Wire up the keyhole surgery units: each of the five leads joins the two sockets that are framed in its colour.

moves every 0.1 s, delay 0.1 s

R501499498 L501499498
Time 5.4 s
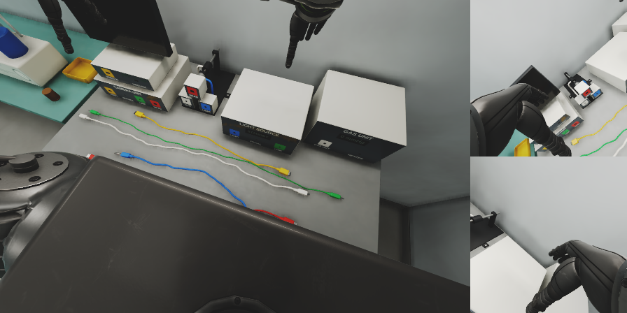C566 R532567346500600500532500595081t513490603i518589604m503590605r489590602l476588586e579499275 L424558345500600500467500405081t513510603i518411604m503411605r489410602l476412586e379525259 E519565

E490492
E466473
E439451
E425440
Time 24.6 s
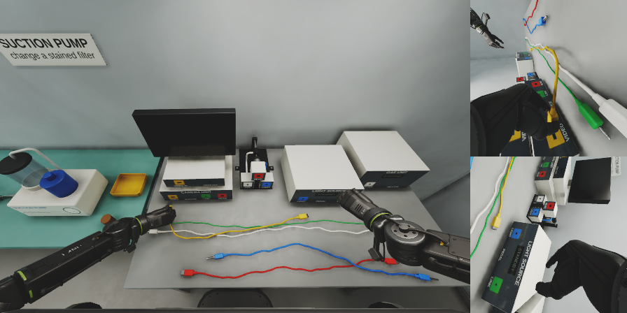C550 R592635318549565559423500564018t513518604i513561606m505536563r492534556l482533550e629557237 L434674324498565576400500497007t514475604i513448605m505462553r492464547l482465543e385598240 E500550

L496503521496512504500
L496502519496509504500t500489497i502512496
L497501512t500487496i503514495
Lt499492498i501510497
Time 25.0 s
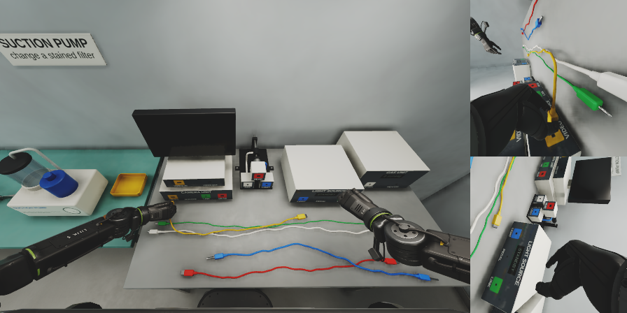C550 R592635318549565559423500564018t513518604i513561606m505536563r492534556l482533550e629557237 L434675330504568573400496509007t514475604i513448605m505462553r492464547l482465543e385595250 E500550

hold
hold
Lt500491498
L500500500
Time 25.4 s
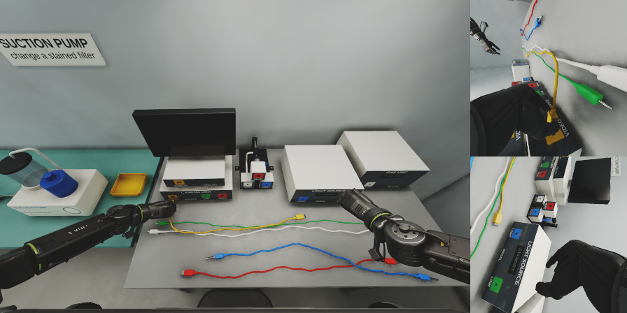C550 R592635318549565559423500564018t513518604i513561606m505536563r492534556l482533550e629557237 L434675331504568573401495510007t513475604i513448605m505462553r492464547l482465543e385594253 E500550

L500500501500500499500
L500500502499500498500
L499499503499501497500
L499499503499501498500
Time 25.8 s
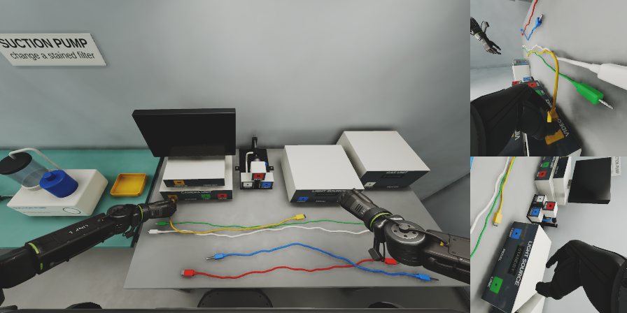C550 R592635318549565559423500564018t513518604i513561606m505536563r492534556l482533550e629557237 L434675332505569573401496510007t513475604i513448605m505462553r492464547l482465543e385594253 E500550

L499499504
L500500504
L500500505
L500500505
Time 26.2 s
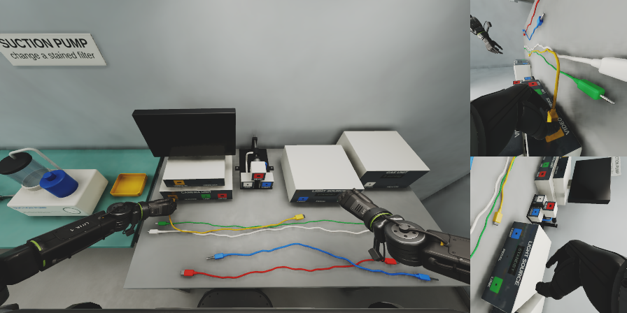C550 R592635318549565559423500564018t513518604i513561606m505536563r492534556l482533550e629557237 L434675333506569572401498511007t513475604i513448605m505462553r492464547l482465543e386595254 E500550

L500499505t500490497i502511497
L500499505t499488496i502513496
L499499505t500486495i503515495
Lt499485494i503518493
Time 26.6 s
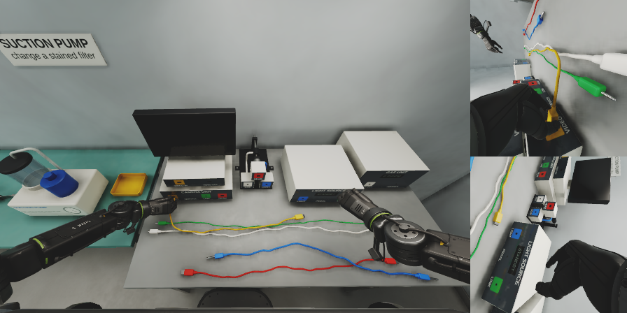C550 R592635318549565559423500564018t513518604i513561606m505536563r492534556l482533550e629557238 L434675335506569572401498511006t514474604i513448605m505462553r492464547l482465543e386595255 E500550

Lt499483494i503520492
Lt499481493i503522491
hold
hold
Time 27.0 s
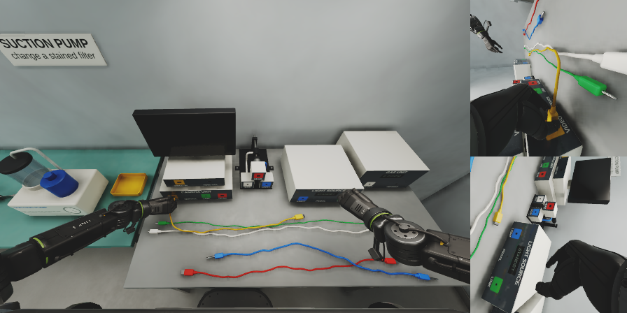C550 R592635318549565559423500564018t513518604i513561606m505536563r492534556l482533550e629557238 L433675335506569572401498511006t514474604i513448605m505462553r492464547l482465543e386595256 E500550

L498499507t500473488i505529485
L497499510t501471487i506530484
L496499512t501471486i506531483
L496499512
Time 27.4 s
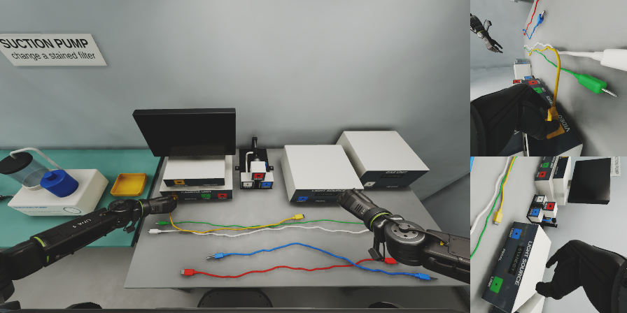C550 R592635318549565559423500564018t513518604i513561606m505536563r492534556l482533550e629557238 L433675336507569572401498511005t515473603i513448605m505462553r492464547l482465543e386595256 E500550

L496499513
L496499513t499473487
L497500513t500472487
L497501512
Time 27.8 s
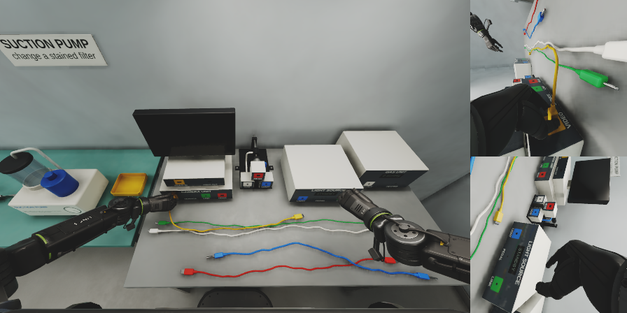C550 R592635318549565559423500564018t513518604i513561606m505536563r492534556l482533550e629557238 L433675338507569572401498511004t516471603i513447605m505462553r492464547l482465543e387595258 E500550

L497500511
L498500511
hold
hold
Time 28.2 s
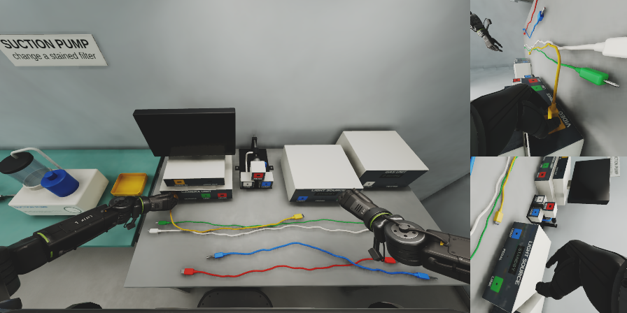C550 R592635319549564559423500564018t513518604i513561606m505536563r492534556l482533550e629557239 L433674339507570572401498511004t518471603i513447605m505462553r492464547l482465543e387595259 E500550

L498501510
hold
L498501510
hold
R495505503500502500500t500499500i500501500 L499501508
R486512505500504500500 L499500504
R476521507500509500500 L499500500
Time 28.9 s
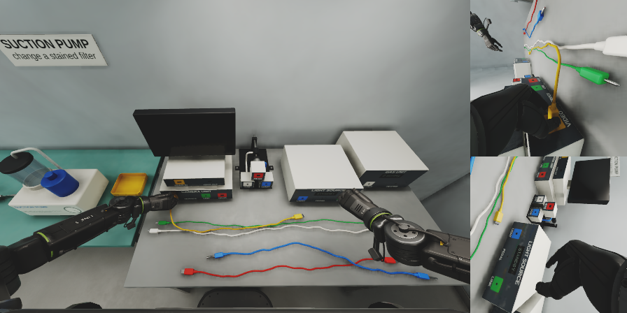C550 R592635319549564559424500564018t513518604i513561606m505536563r492534556l482533550e629557239 L433674339506569572401498511004t518471603i513447605m505462553r492464547l482465543e387595259 E500550

R467528508500514500500e488528561 L499500499
R462532508500519500500e479539570 L500500498
R460533506500522500500e471549566 L500500498
R463530504500522500500e468549555 Lt500485495i503518494
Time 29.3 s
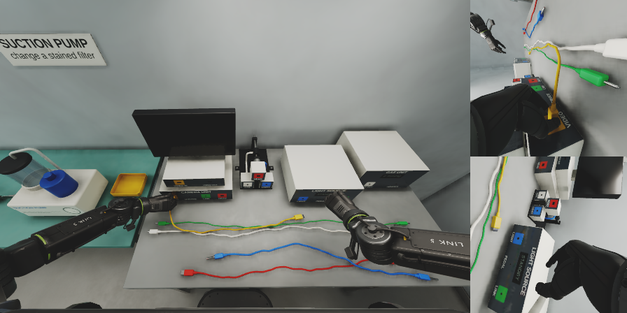C550 R584643320556564552433499574019t513517604i513562606m505536563r492534556l482533550e626564255 L433674337506569572401498511004t517471603i513447605m505462553r492464547l482465543e386595257 E500550

R469524501500518500500e470546536 L499500500t501500500i500500501
R474519501500514500500e478552504 Lt501501500i500499500
R478516502500511500500e481561475 L500500501i500499499
R482516502500511500500e478572452 Lt500502500i500499499
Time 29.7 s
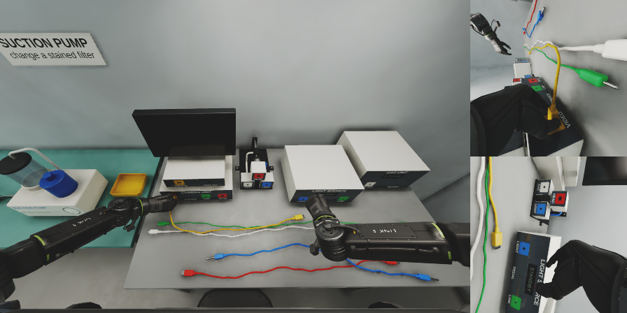C550 R573651320566564539450499587019t513517604i513562606m505536563r492534556l482533550e617580268 L433674336506569572401498511007t518473603i512444606m505462553r492464547l482465543e387595256 E500550

R484522502500514500500e462582441 L500498499t500503500i500499500
R484529501500518499500e445584441 L500496496t497510501i500493500m500501504r500500502l500500502
R485535500500519499500e437572453 L499491491t496509501i500494500m500500505r500501503l500501503
R486537499500517498500e439554468 L499486485500499500500t496501501i500501500m500500505r500502506l500502505
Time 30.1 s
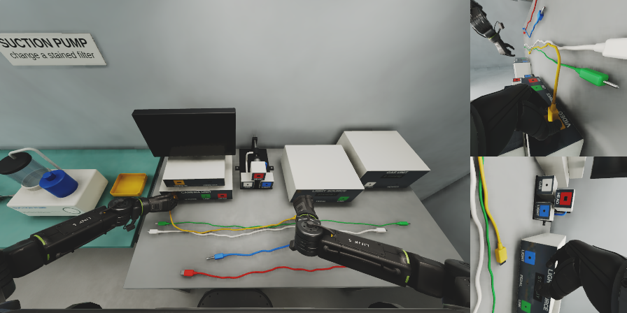C550 R566658322570565528463499593019t513517604i513562606m505536563r492534556l482533550e607605253 L433674337506569572401498511012t517477604i512441606m505463554r492464548l482465543e386595256 E500550

R487534500500512499500e449537481 L499481480500496500500m500500505
R488529501500507499500e460526487 L499479477500492500500i500504500m500500502r500500503l500500502
R492518501501504500500e474515492 L500479479500486500500t499499500m500500502r500500502l501500501
R496509500 L502481482501481499500m500500502r500500502l501500501
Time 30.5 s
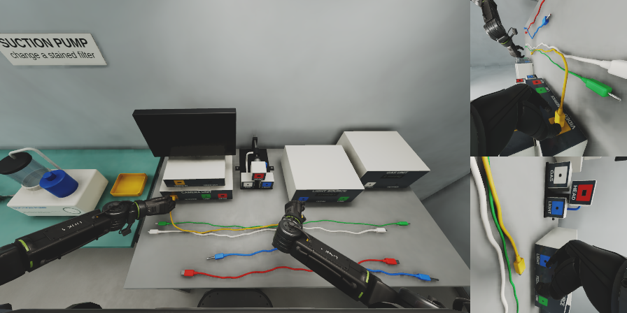C550 R562669321575565515479501598019t513517604i513562606m505536563r492534556l482533550e590620244 L433669331503569572400498507014t513478605i512442606m505463560r492466553l482467548e382590252 E500550

R499503500501500500500 L502483485501478499500l500500501
L502485487501477500500m500500502l500500501
L502486489501477500500l500500501
L502486490501477500500
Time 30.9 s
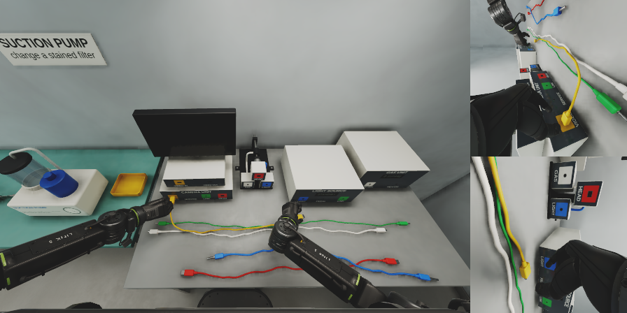C550 R561672322575564515481500598019t513517604i513562606m505536563r492534556l482533550e586622243 L432664326487569571401498484013t513478605i512442606m505463562r492466555l482467549e379586246 E500550

L502487491501476500500
L502487491502476500500
L503488491502476500500
L503488491501476500500
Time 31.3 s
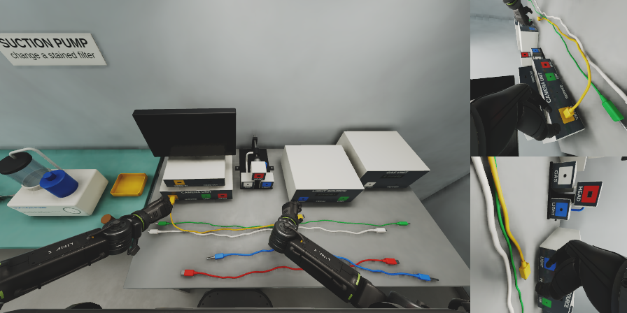C550 R561672322575564515480500598019t513517604i513562606m505536563r492534556l482533550e586622243 L432659323469568566409499459013t513478605i512442606m505463562r492466555l482467550e379587242 E500550

L503490492501476500500
L503493494501476500500
L503500496501476501500e516526500
L502506498501476501500
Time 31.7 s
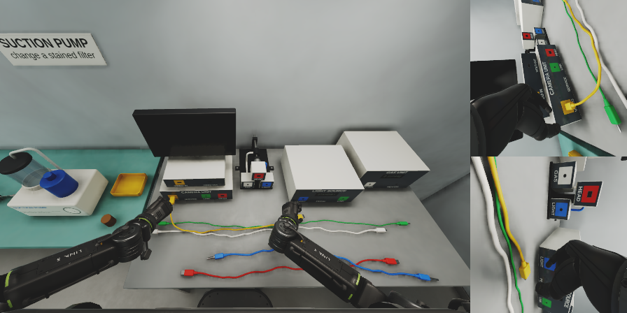C550 R561672322575564515480500598019t513517604i513562606m505536563r492534556l482533550e586622243 L432656321453568556423500436013t513478605i512442606m505463562r492466555l482467550e382592240 E500550

L502510499501477501500
L502512498501477501500
L501513497501476501500
L501514496501476501500
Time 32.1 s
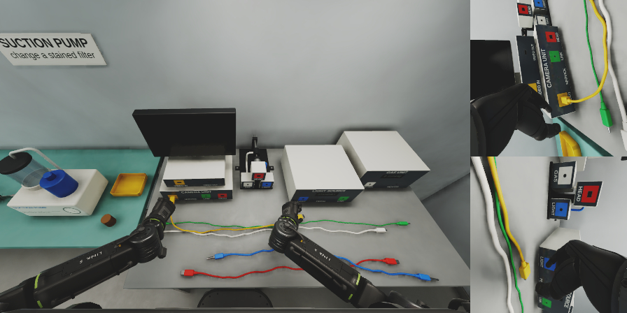C550 R561672322575564515480500598019t513517604i513562606m505536563r492534556l482533550e586622243 L432659320439567543442500418013t513478605i512442606m505463562r492466555l482467550e389602241 E500550

L500514496501476501500e533531496
L500514496501477501500e537531492
L500514495501478500500e539531488
L499514495501479501500e540529487
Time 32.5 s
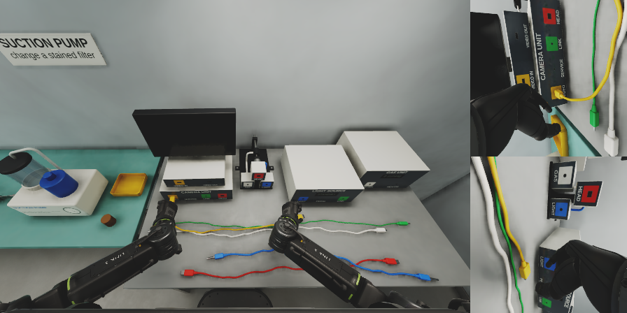C550 R561672322575564515480500598019t513517604i513562606m505536563r492534556l482533550e586622243 L432663319429566525466500406013t513478605i512442606m505463562r492466555l482467550e399612239 E500550

L499515494500481501500e539525487
R500499499 L498514494500484501500e537521488
L498514494500487501500e531515489
L498513494500491500500e524511490
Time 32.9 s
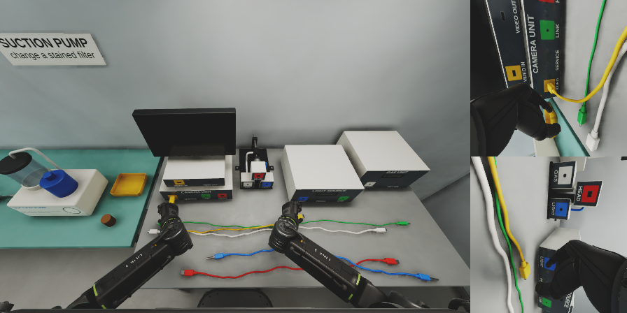C550 R561672322575564515480500598019t513517604i513562606m505536563r492534556l482533550e586622243 L431668317425566510488501401013t513478605i512442606m505463562r492466555l482467550e412621235 E500550

L499510495
L499505497501498500500
hold
hold
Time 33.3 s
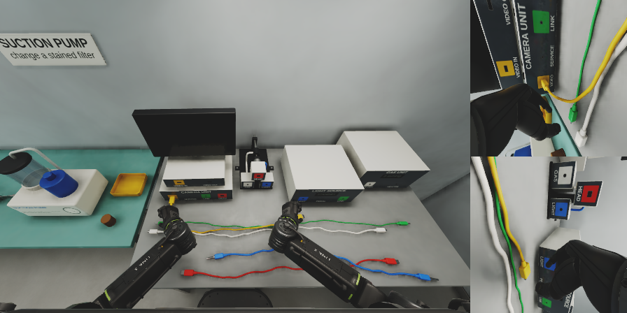C550 R561672322575564515480500598019t513517604i513562606m505536563r492534556l482533550e586622243 L430672315425565504496501400013t513478605i512442606m505463562r492466555l482467550e417624233 E500550

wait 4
R501500499 L501499499
R502500499
hold
hold
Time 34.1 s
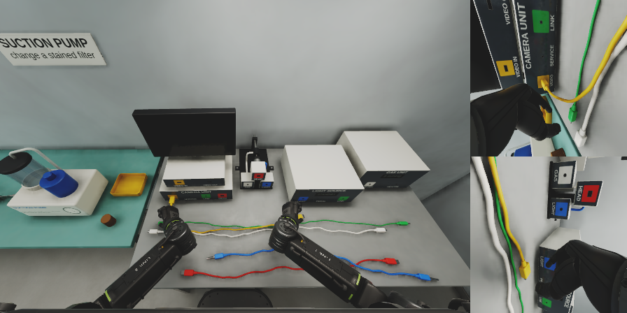C550 R561672322575564515480500598019t513517604i513562606m505536563r492534556l482533550e586622243 L430672315424565504496501400013t513478605i512442606m505463562r492466555l482467550e418624233 E500550

hold
hold
L497508501499498500500e508503499
L494516502499497501500e516506497
L493524502499496501500e523508496
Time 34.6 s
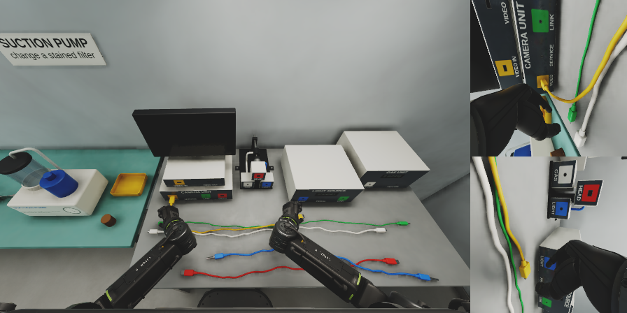C550 R561672322575564515480500598019t513517604i513562606m505536563r492534556l482533550e586622243 L430673316424565503497501400013t513478605i512442606m505463562r492466555l482467550e418624233 E500550

L494526501500496501500e525508496
L497523500e523507497
L499519499t500497500i500504500e518505497
L500513499t500495500i501506500e511503498
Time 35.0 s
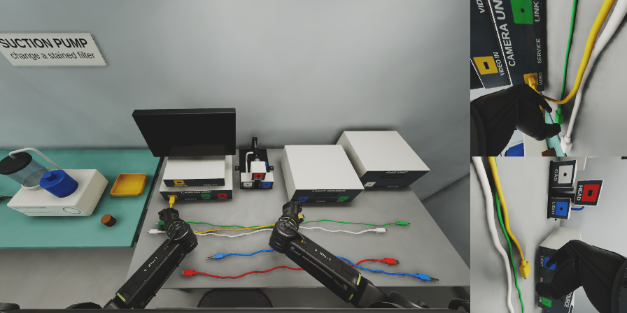C550 R561672322575564515480500598019t513517604i513562606m505536563r492534556l482533550e586622243 L428681316424564500501500400013t513478605i512442606m505463562r492466555l482467550e425626232 E500550

L499509499t500495500i501507500
L499505499499500500500t500495500i501507500
Lt500495500i501507500
Lt500494500i501508500
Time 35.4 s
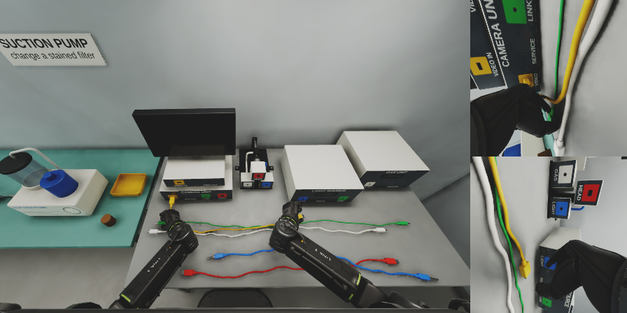C550 R561672322575564515480500598019t513517604i513562606m505536563r492534556l482533550e586622243 L428683317424564499501501400005t512473605i513448606m505463562r492466555l482467550e428627232 E500550

Lt500499500i501508499
Lt501489497i502514496m500500499
Lt502479493i504523491m500500497r500500498l500500498
L499502498t503473489i506529487l501500498
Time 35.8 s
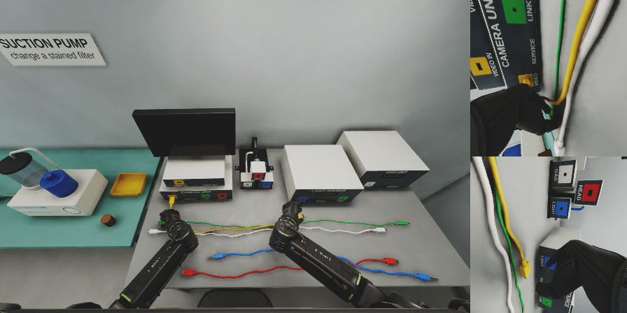C550 R561672322575564515480500598019t513517604i513562606m505536563r492534556l482533550e586622243 L428683317423564499501500400002t512471605i513450607m505463562r492466555l482467550e428627232 E500550

Lm500500497r500500497
Lm500500497l501500498
Lr500500498
L500498498m500500497r500500498l500500498
L502490498e507502492
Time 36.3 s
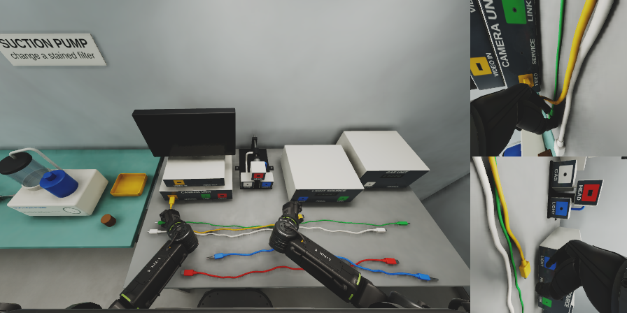C550 R561672322575564515480500598019t513517604i513562606m505536563r492534556l482533550e586622243 L428683317423564499501500400000t512470605i513450607m505463557r492466552l483467547e428627232 E500550

L505479498499503500500m500500498r500500498l500500498e506501487
L507469498498508500500t503478491i505525489m500500498r500500498
L509464498497515501500t502484494i503519493m500500498r500500498l500499498
L509464498496520501500t503482494i504521492m500499498r500499498
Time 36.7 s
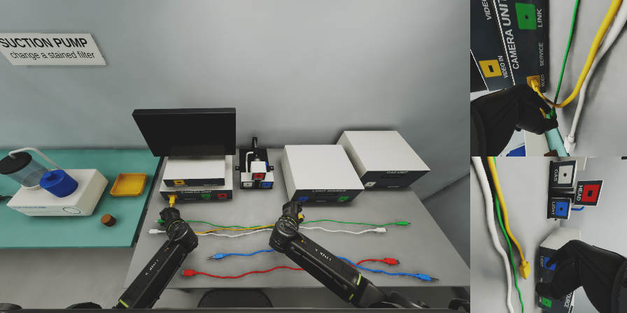C550 R561672322575564515480500598019t513517604i513562606m505536563r492534556l482533550e586622243 L430676316424565502496499400001t511470605i513451607m506463554r492466549l482467544e430627228 E500550

L511467498496523501500t503479492i504523490
L513471498496524501500t503477491i505525489l500499499
L516476497496524501500t503475490i505527488r499499499
L519481497495524502500t504474489i505528487
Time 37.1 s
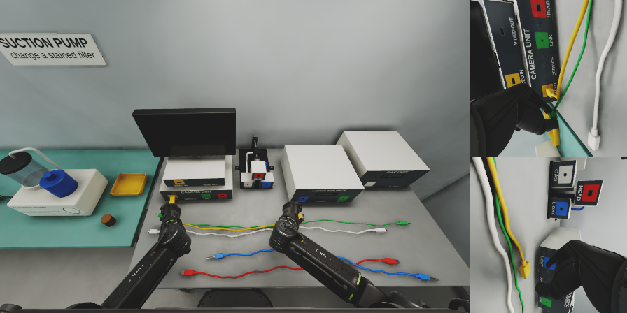C550 R561672322575564515480500598019t513517604i513562606m505536563r492534556l482533550e586622243 L434666317425564518472494404002t511471605i513452607m505462553r492465548l482465543e421624224 E500550

L521486497495524502500r500499499
L523491498496525503500
L523496498496525503500
L524500498496525503500
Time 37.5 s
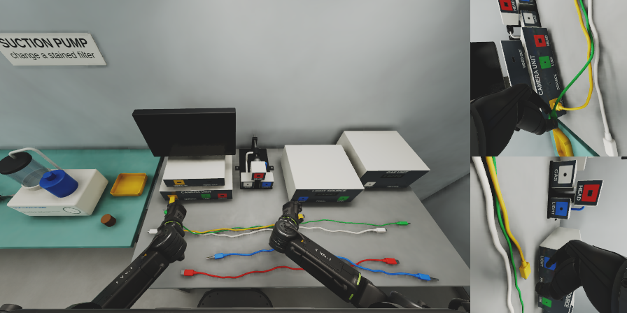C550 R561672322575564515480500598019t513517604i513562606m505536563r492534556l482533550e586622243 L441662317431564535447488416001t511471605i513452607m505462553r492464547l482465543e413621224 E500550

L523502498496524503500
L523504498496524503500t505476490i505525489
L522505498497524503500t505474489i505527487
L523506497497525503500
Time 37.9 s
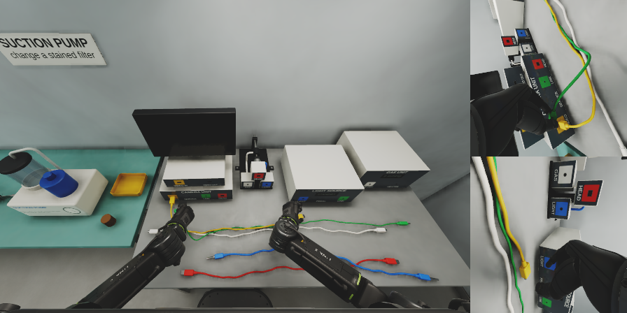C550 R561672322575564515480500598019t513517604i513562606m505536563r492534556l482533550e586622243 L449663317440563549427482434002t511471605i513452607m505462553r492464547l482465543e407618228 E500550

L523507498497525504500
L523507498497525504500
L524508499498524504500
L524508500498524504500
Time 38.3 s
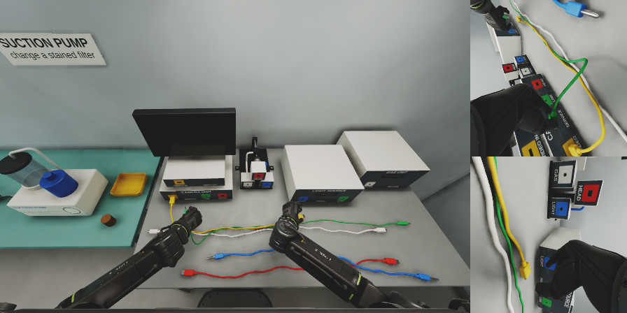C550 R561672322575564515480500598019t513517604i513562606m505536563r492534556l482533550e586622243 L457665317453562563413476458001t511471605i514452607m505462553r492464547l482465543e403615233 E500550

L525509501498524504500
L525510502498523504500
L523512505499520504500
L519513510500518503500
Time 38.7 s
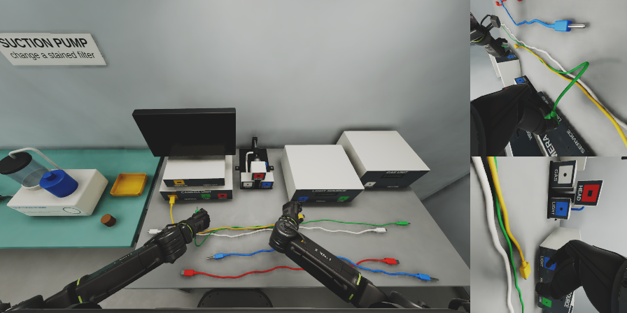C550 R561672322575564515480500598019t513517604i513562606m505536563r492534556l482533550e586622243 L465668318467562572406471482001t511471605i514452607m505462553r492464547l482465543e401614240 E500550

L513514513500514502500
L506514516
L502512514499504501500
Lt505477491i504524490
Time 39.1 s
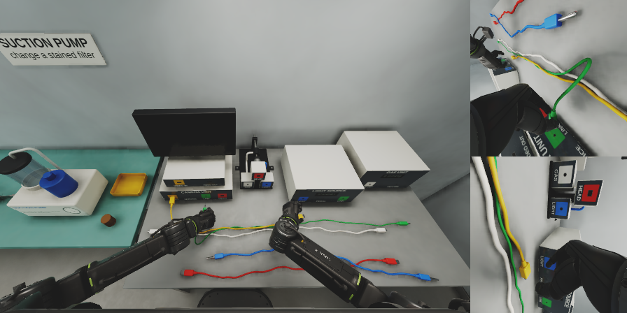C550 R561672322575564515480500598019t513517604i513562606m505536563r492534556l482533550e586622243 L470673322477561576405469496001t511471605i514452607m505462553r492464547l482465543e402613248 E500550

L500502503500501500500t505483494i503517494r499499500
Lt504485495i502515495
hold
L500500499t504485495i499516494
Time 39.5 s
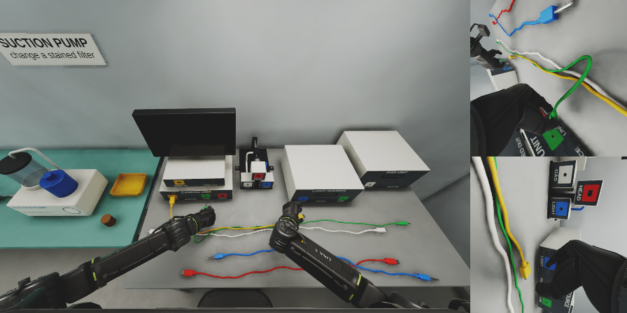C550 R561672322575564515480500598019t513517604i513562606m505536563r492534556l482533550e586622243 L470674324477561576405468497002t512471605i515451607m505462553r491464547l482465543e402613250 E500550

R500500499
hold
L500499500
L500499507
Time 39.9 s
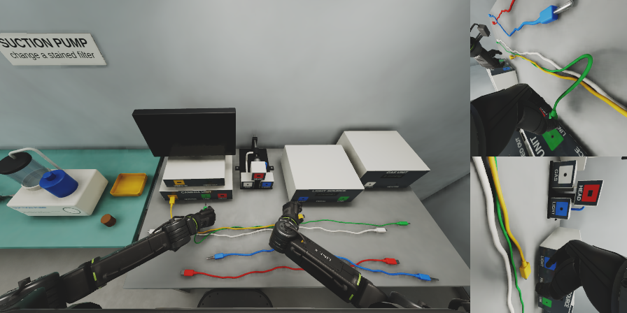C550 R561672322575564515480500598019t513517604i513562606m505536563r492534556l482533550e586622243 L470674324477561576405468497002t513471605i515451607m505462553r491464547l482465543e402613250 E500550

L499499514500500499500
L498500518
L498500518500500498500
L499500514
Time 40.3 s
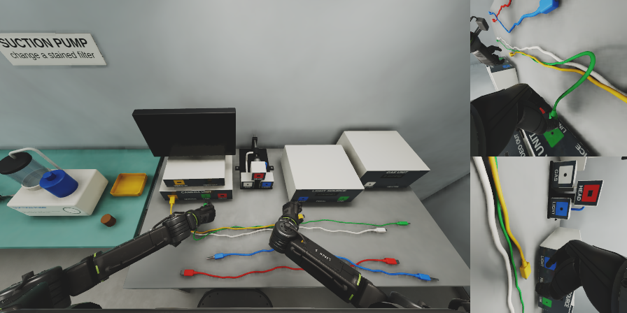C550 R561672322575564515480500598019t513517604i513562606m505536563r492534556l482533550e586622243 L469674328478561576405469497002t513471605i515451607m505462553r491464547l482465543e403613252 E500550

L500499511
L500499508
L500499506
L500499506
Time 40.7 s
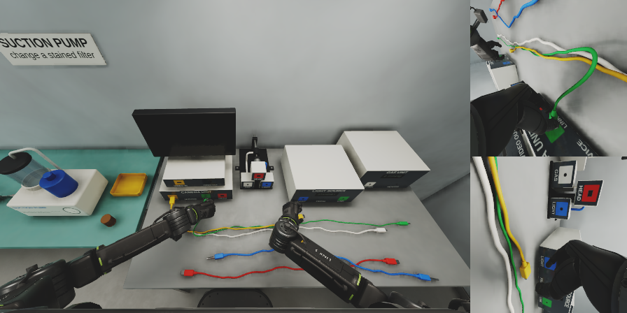C550 R561672322575564515480500598019t513517604i513562606m505536563r492534556l482533550e586622243 L469674332479562576405470497002t513471605i515451607m505462553r491464547l482465543e403612255 E500550

L500499505
L500500504
L500500504
Lt503483494i501517494
